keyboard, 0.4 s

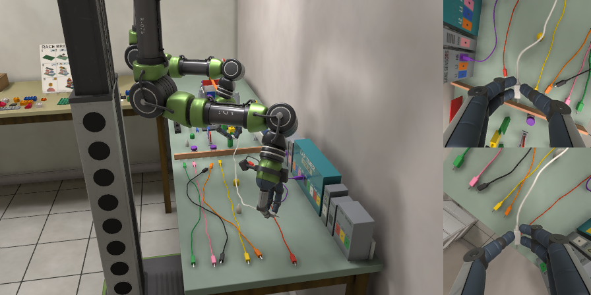R 111 588 828, 3 100 5, 50 -6 87, 7, tips 0 -12 145, 12 12 146, -12 11 147. L 31 588 1302, 27 96 -8, -93 24 -30, 5, tips 0 12 145, 12 -9 146, -12 -10 147. Base. Camera 1508, -1 44 90, 100 2 0

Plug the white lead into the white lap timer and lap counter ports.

R> a1 w1 x7 L> a1 x5 B 49 -52 -5.3
